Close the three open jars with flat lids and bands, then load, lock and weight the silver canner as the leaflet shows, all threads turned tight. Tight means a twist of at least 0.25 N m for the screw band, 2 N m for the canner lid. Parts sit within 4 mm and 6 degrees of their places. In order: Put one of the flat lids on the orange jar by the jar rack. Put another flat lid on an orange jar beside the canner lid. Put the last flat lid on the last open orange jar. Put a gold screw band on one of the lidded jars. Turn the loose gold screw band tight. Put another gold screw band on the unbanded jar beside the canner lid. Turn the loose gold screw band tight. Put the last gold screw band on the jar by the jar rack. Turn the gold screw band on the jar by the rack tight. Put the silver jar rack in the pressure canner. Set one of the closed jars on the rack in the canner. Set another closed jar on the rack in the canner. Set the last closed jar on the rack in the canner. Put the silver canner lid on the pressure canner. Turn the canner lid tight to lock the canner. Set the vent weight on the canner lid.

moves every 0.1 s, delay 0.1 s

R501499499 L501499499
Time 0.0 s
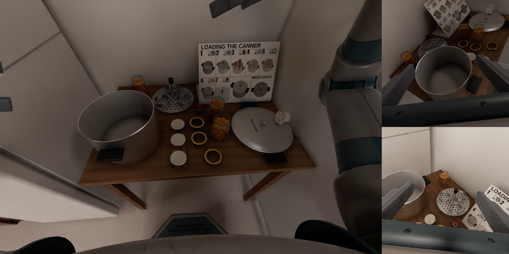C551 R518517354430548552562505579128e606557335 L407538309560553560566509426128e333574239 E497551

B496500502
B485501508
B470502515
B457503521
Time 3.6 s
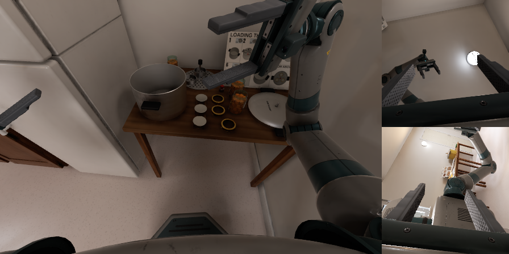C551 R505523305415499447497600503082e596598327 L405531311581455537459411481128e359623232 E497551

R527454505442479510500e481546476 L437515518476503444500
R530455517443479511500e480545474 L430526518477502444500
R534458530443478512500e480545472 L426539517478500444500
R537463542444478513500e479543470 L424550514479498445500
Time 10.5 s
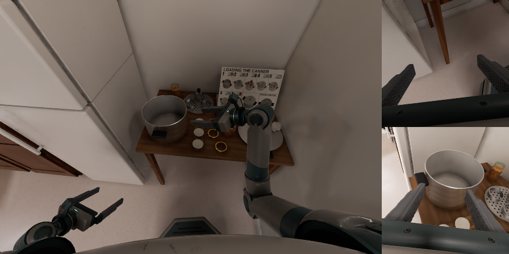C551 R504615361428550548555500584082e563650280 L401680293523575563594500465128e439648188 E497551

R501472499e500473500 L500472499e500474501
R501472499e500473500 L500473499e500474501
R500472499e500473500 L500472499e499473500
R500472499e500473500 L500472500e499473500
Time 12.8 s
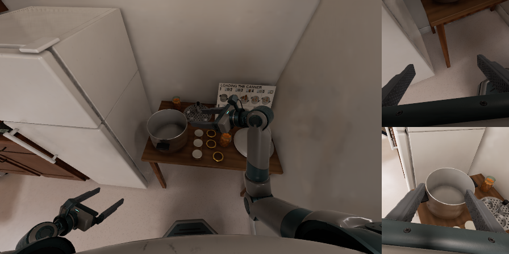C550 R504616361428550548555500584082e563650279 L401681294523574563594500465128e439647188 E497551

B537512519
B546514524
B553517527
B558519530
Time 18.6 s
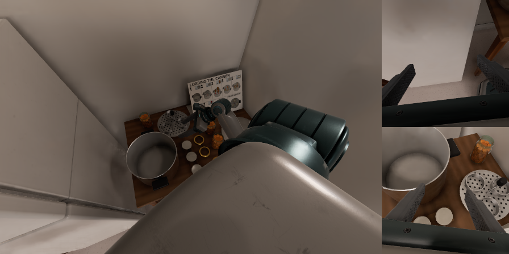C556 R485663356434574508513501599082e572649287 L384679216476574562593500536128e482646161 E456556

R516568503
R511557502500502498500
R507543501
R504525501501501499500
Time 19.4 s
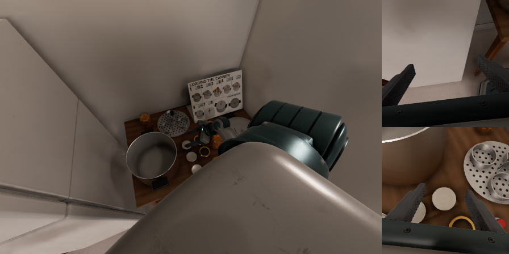C556 R491692358436576511516500599082e573649276 L384679216476574562593500536128e482646162 E456556

hold
hold
hold
R499499499
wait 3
R499508501
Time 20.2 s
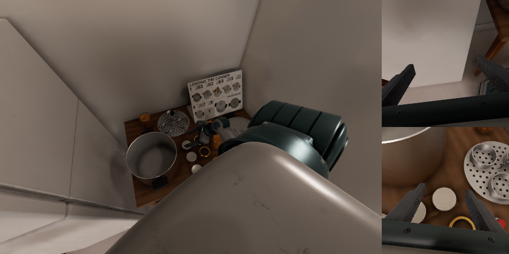C556 R491692358436576511516500599082e573649276 L384679216476574562593500536128e482646162 E456556

R498518501
R496528502
R496532502
R495532502
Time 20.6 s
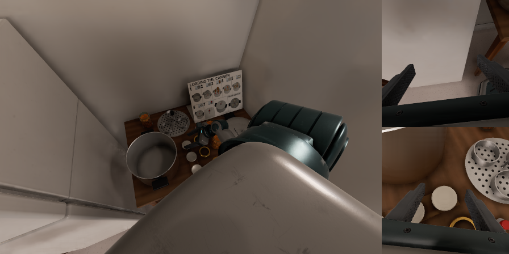C556 R490700359436576510516500599082e571650276 L384679216476574562593500536128e482646162 E456556

R495529502
R495525501
R496520501
R497513500
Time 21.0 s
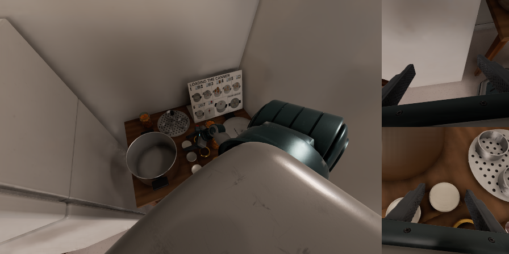C556 R488708359436576510516500599082e568651276 L384679216476574562593500536128e482646161 E456556

hold
hold
hold
R500499500500500500496
hold
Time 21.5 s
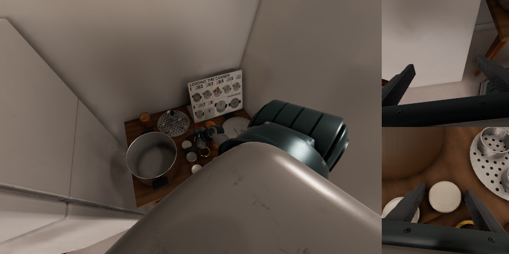C556 R488711359436576511516500599082e567651276 L384679216476574562593500536128e482646162 E456556

hold
R501499499500500500496
hold
R501499499500500500496
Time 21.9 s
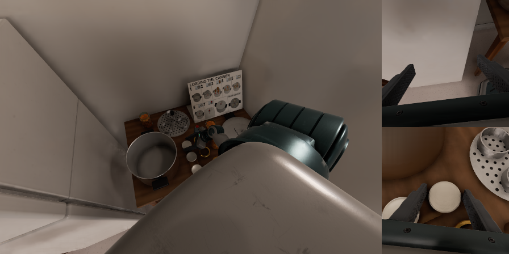C556 R488711359436576511516500599074e567651276 L384679216476574562593500536128e482646161 E456556

hold
R500500500500500500496
hold
R500499500500500500496
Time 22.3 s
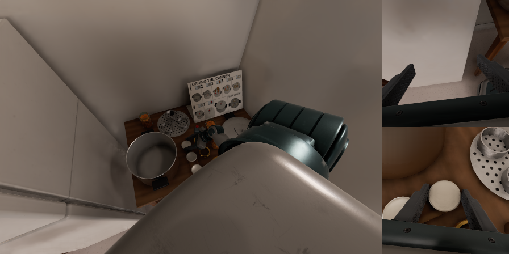C556 R488711359436576511516500599066e567651276 L384679216476574562593500536128e482646162 E456556

R500499500
hold
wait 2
R500485500
R498469500
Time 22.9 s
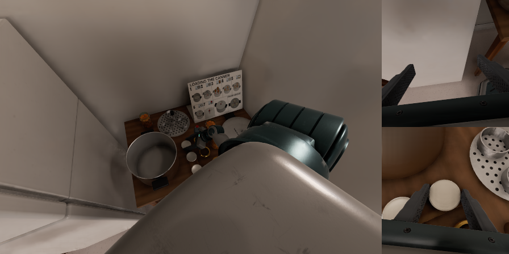C556 R488711359436576510516500599066e567651276 L384679216476574562593500536128e482646161 E456556

R493449503
R486437507
R475433513
R464436519
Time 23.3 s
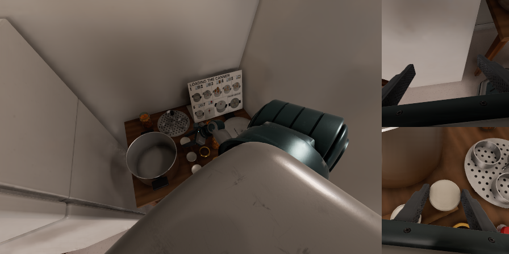C556 R486697360437577511517500599066e567651278 L384679216476574562593500536128e482646162 E456556

R453444524
R446452529
R440463532
R436472534e446497552
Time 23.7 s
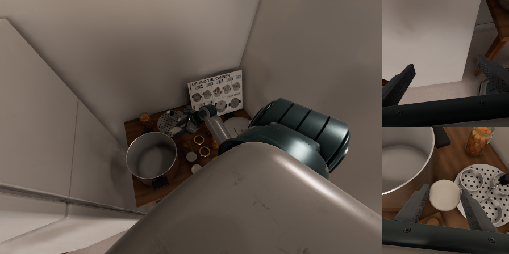C556 R472677368437577510516500599066e557653292 L384679216476574562593500536128e482646161 E456556

R433482535
R433490535
R433501535
R437512532
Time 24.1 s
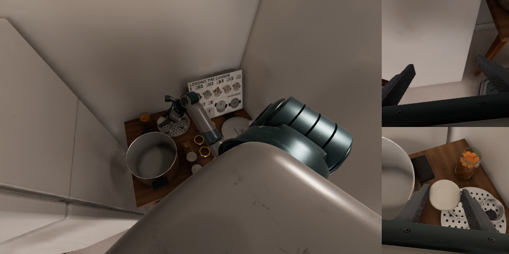C556 R450670379437577510516501599066e538651309 L384679216476575562593500536128e482646161 E456556

R451521524
R469524516
R485519507
R495510502501500501500
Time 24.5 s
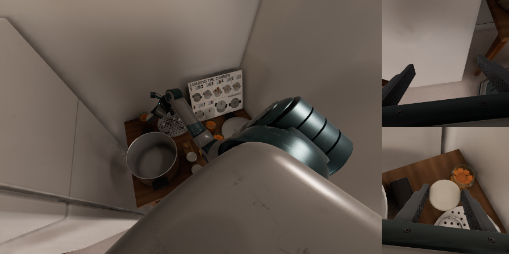C556 R432676389437577510516501599066e524647316 L384679216476575562593500536128e483646161 E456556

hold
hold
hold
hold
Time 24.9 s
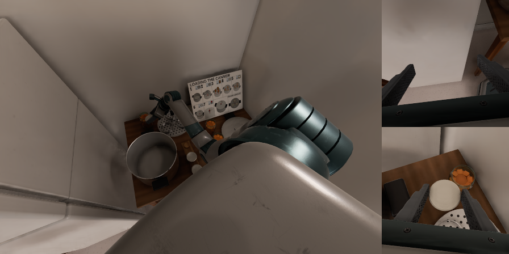C556 R430678389436576510516500599066e522647316 L384679216476574562593500536128e482646161 E456556

hold
R502499499
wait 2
R501499500
hold
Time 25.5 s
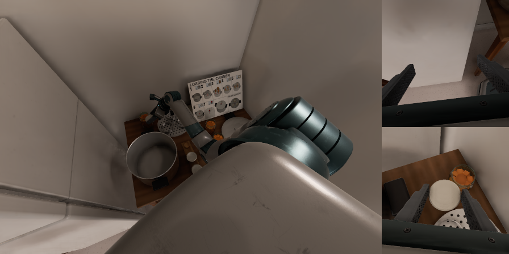C556 R430678389436576510516500599066e523648316 L384679216476574562593500536128e482646161 E456556

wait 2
R494501505
R486504512
R478507519
R474509522
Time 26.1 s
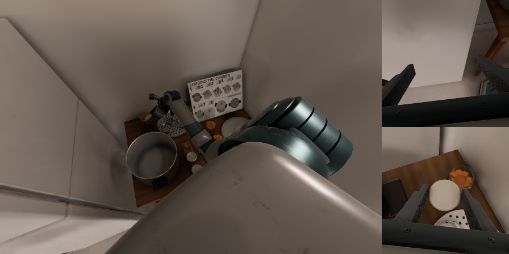C556 R428679391436576510516500599066e521647318 L384679216476574562593500536128e482646161 E456556

R473509524e477484522
R473509523e477483522
R477508520
R483509516
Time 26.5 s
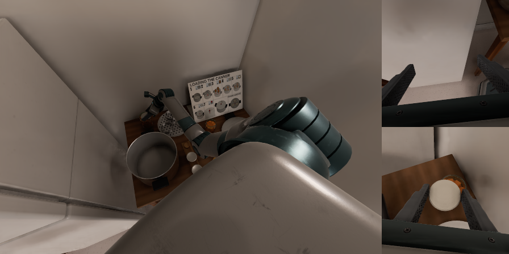C556 R420683399436576510516501599066e513642324 L384680216476575562593500536128e483646161 E456556

R490509509
R495509504
hold
R500503500500500500515
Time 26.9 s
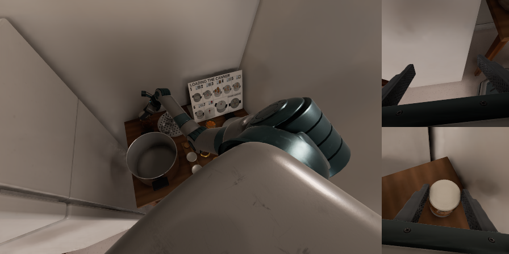C556 R415686403436576510516500599066e509639328 L384680216476575562593500536128e483646161 E456556

hold
hold
R501499499
hold
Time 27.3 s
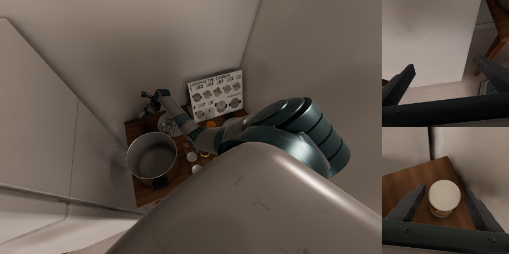C556 R415687403436576510516500599081e508638328 L384680216476575562593500536128e483646161 E456556

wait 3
R501486499
R504471497
R513455490500501499500
R524447481500502499500
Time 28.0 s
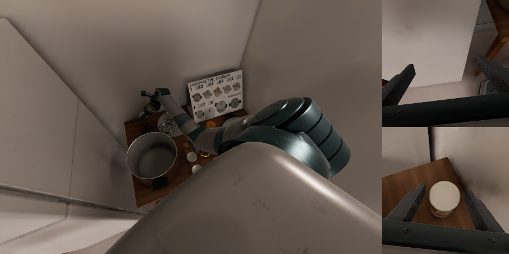C556 R415682403436576510516500599081e509639328 L384680216476575562593500536128e483646161 E456556

R536449471500503498500
R546456464499503498500e532517481
R553466458499503498500e537519477
R557475455499503498500e541519473
